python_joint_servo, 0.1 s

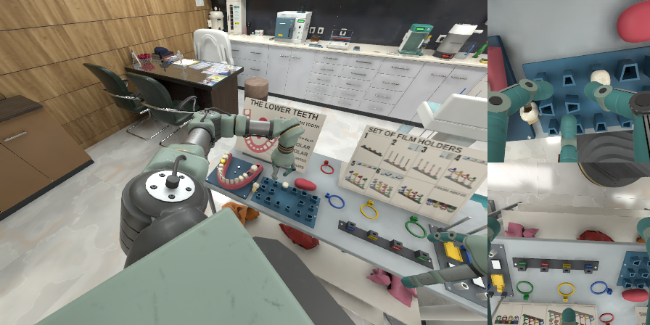R joints 92 33 -81 114 -126 121 130, 436 -120 256, 0 0 -100, 0 100 0, 142, tips 0 -82 147, 71 41 147, -71 41 147. L joints 63 58 -72 101 -140 106 -35, 475 360 84, 1 3 -100, 75 -66 -1, 38, tips 0 27 146, 24 -13 146, -24 -13 146. Torso joints 452. Base. Head 54 46. Camera 73 66 646, 40 57 -72, 81 -58 0
right.servo_j([1.608, 0.571, -1.420, 1.993, -2.200, 2.118, 2.277])
right.gripper.move(0.142)
right.move_thumb(0.000, -0.082, 0.147)
right.move_index(0.071, 0.041, 0.147)
right.move_middle(-0.071, 0.041, 0.147)
left.servo_j([1.092, 1.013, -1.251, 1.754, -2.448, 1.853, -0.606])
left.gripper.move(0.038)
left.move_thumb(0.000, 0.027, 0.146)
left.move_index(0.024, -0.013, 0.146)
left.move_middle(-0.024, -0.013, 0.146)
torso.move(0.452)
base.move(0.000, 0.000, 0.000)
head.move(0.951, 0.802)

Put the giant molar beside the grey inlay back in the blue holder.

right.servo_j([1.608, 0.571, -1.421, 1.992, -2.200, 2.118, 2.276])
left.servo_j([0.999, 1.130, -1.142, 1.745, -2.417, 1.839, -0.281])
left.move_middle(-0.023, -0.013, 0.146)
